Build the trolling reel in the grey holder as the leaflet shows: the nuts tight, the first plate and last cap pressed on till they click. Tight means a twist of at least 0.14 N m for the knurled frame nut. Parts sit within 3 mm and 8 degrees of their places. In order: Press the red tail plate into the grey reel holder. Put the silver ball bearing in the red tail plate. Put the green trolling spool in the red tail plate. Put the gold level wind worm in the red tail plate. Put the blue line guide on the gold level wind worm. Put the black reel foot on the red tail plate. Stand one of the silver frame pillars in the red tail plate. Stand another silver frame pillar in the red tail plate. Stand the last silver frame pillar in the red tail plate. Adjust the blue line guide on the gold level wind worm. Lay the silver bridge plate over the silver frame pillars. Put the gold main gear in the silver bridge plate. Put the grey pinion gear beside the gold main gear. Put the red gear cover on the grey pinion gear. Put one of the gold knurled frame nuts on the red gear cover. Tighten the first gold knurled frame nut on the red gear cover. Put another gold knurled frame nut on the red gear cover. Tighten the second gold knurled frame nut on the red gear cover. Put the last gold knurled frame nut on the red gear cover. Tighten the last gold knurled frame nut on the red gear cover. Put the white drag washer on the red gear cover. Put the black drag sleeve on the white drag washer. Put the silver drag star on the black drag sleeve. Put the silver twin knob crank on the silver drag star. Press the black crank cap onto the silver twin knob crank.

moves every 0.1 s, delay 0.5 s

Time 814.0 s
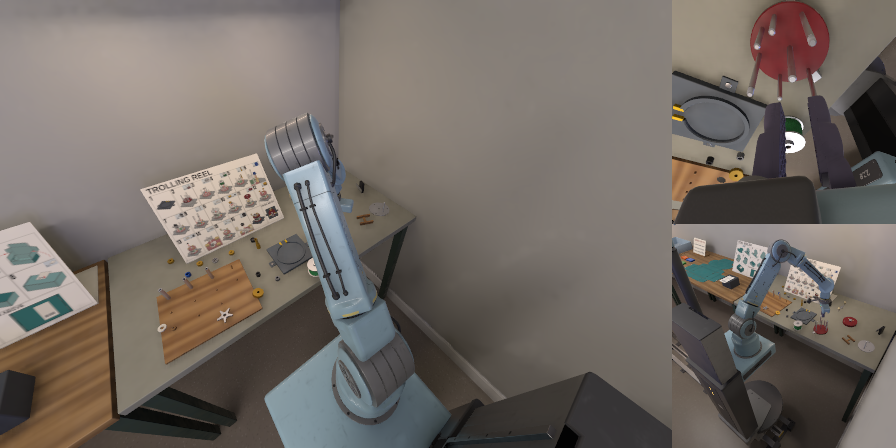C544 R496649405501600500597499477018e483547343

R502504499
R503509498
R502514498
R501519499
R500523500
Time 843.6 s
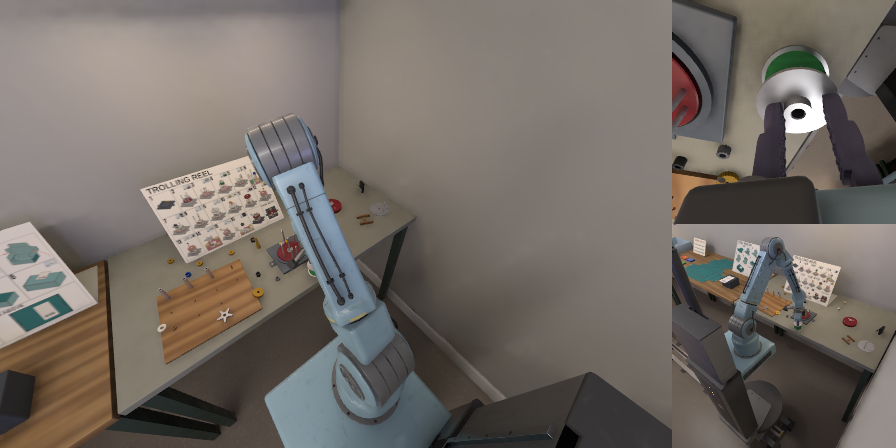C544 R479667370500600501593500462020e477543335

hold
R500500500
hold
hold
hold
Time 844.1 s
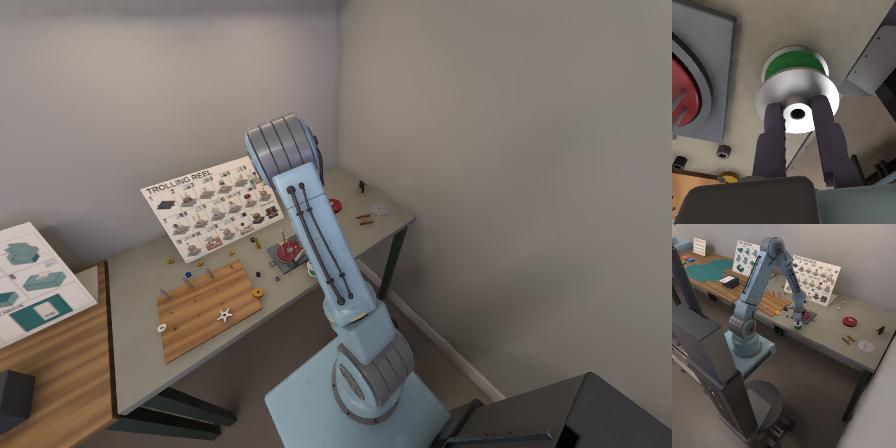C544 R479667370500600501593500462019e477543334

hold
hold
R500488500
R499475500
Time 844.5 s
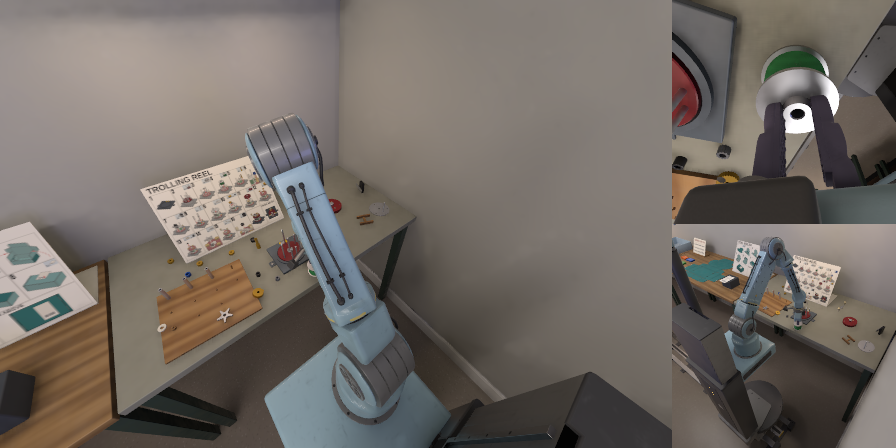C544 R479667370500600501593500462019e477543335

R496462502500499500500e498482470
R492456507500498500500e500482467
R485454511500497500500e503485471
R479455515500497500500
R471461521500497500500
R466470525500498500500
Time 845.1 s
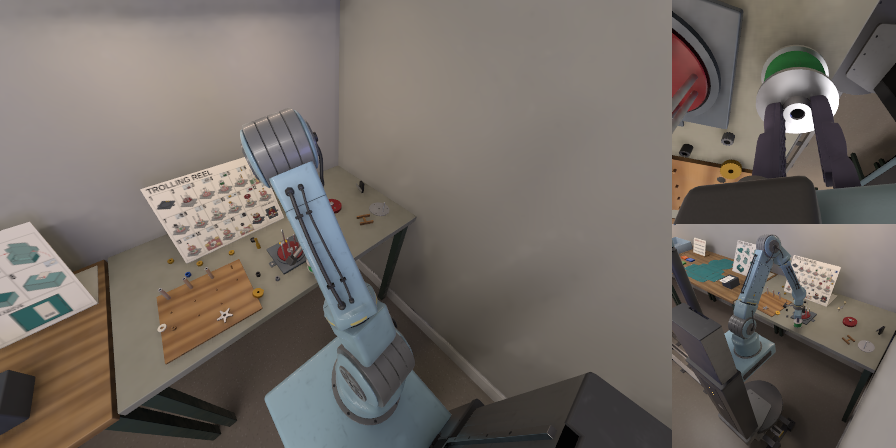C544 R478658371500600501593500463019e477538327

R463482527500498500500
R464493526500498501500
R471505521500498501500
R482513513
